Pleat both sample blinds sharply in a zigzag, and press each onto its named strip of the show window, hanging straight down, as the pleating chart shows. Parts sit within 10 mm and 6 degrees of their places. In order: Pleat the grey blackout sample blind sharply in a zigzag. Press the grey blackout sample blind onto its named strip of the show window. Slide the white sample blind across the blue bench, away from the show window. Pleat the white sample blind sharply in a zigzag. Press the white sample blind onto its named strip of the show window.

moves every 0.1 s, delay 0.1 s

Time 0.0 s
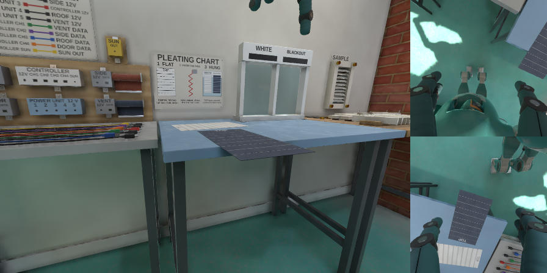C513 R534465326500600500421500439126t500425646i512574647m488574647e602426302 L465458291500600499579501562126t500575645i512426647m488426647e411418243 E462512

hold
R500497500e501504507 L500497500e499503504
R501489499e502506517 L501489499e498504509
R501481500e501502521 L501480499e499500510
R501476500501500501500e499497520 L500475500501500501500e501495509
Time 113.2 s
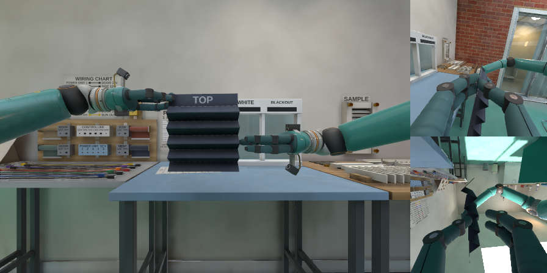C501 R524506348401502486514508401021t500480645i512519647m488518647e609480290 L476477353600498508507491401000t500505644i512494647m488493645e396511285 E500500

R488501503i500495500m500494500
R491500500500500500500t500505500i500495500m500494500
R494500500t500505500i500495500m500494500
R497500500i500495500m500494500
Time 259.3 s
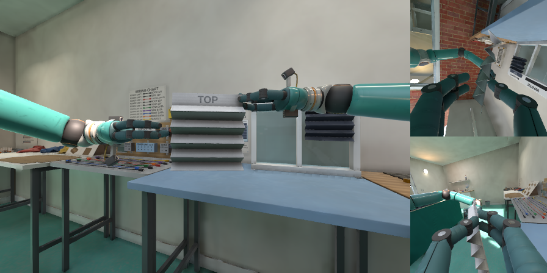C501 R523478351400500505505508600000t500494643i512505646m488505646e614494283 L471501345599499487513512598032t500525646i512476646m488476647e388475288 E500500

L500512497
L500505499
L499501500499500500500
hold
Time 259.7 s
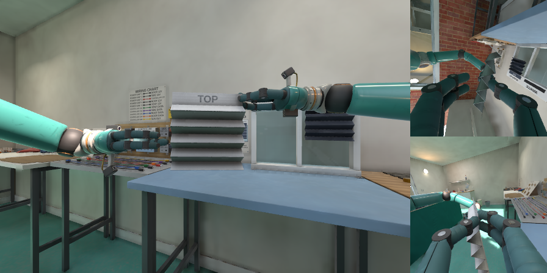C501 R523478351400500505505508600000t500494643i512505646m488505646e614494283 L471504344599498487513512598032t500525646i512476646m488476647e388476288 E500500

L500500500
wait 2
L504500502507499501500t500495500i500504500m500505500
L507501505513497501500
L509501506517496502500t500495500i500504500m500505500
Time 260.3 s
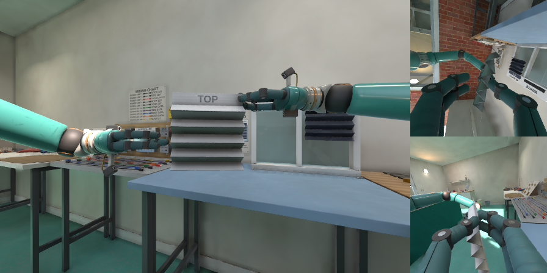C501 R523478351400500505505508600000t500494643i512505646m488505646e614494283 L472504345599500488512506599028t500523646i512478646m488478647e388476288 E500500

L509501506517496502500t500495500i500504500m500505500
L511500504511497501500t500495500i500504500m500505500
L511501502t500495500i500504500m500505500
L509500501t500495500i500504500m500505500
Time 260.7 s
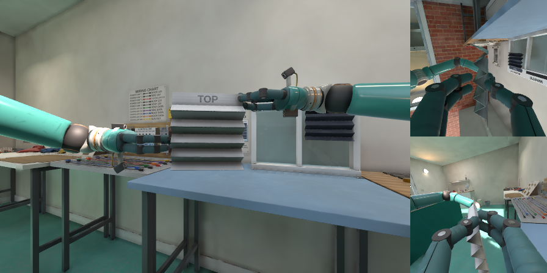C501 R523478351400500505505508600000t500494643i512505646m488505646e614494283 L477505347600504493508487599017t500517646i512482646m488484647e389476288 E500500

L506499501t500495500i500504500m500505500
L503500500t500495500i500504500m500505500
Lt500495500i500504500m500505500
Lt500495500i500505500m500505500
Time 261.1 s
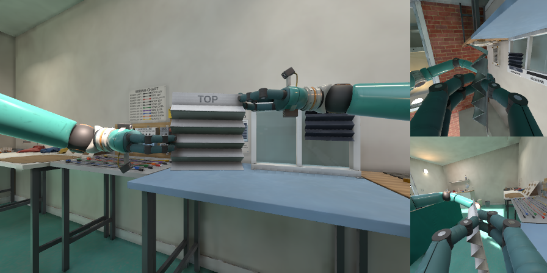C501 R523478351400500505505508600000t500494643i512505646m488505646e614494283 L479505347600504493507487599006t500511646i512487646m488489647e389476289 E500500

Lt500495500i500505500m500505500
Lt500496500i500505500m500505500
Li500505500
Li500502500m500501499
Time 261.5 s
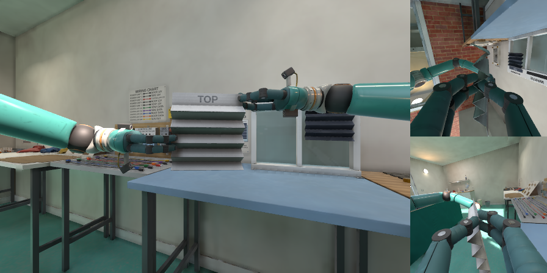C501 R523478351400500505505508600000t500494643i512505646m488505646e614494283 L479505347600504493507487599000t500506646i512492647m488494647e389476289 E500500

Lt500487493i500508496m500510495
Rt500521488i500479488m500480489 Lt500475484i500517490m500519489
Rt500508497i500493497m500493497 Lt500469476i500524485m500526484
Rt500499500i500501500m500501500 Lt500472479i500522487
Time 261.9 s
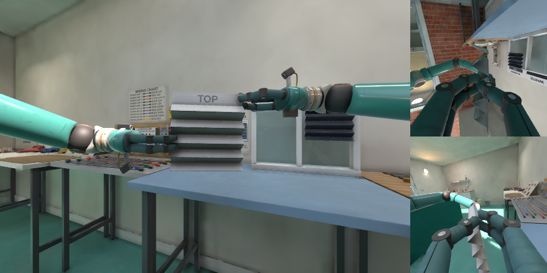C501 R523478351400500505505508600000t500493644i512505646m488505646e614494283 L479505347600504493507487599000t500502644i512495645m488496646e389476289 E500500

Rt500498500i500502500m500502500
Rt500497499i500503499m500503499 Lt500474481
Rt500496499i500504499m500503499
Rt500490501i500511500m500511500
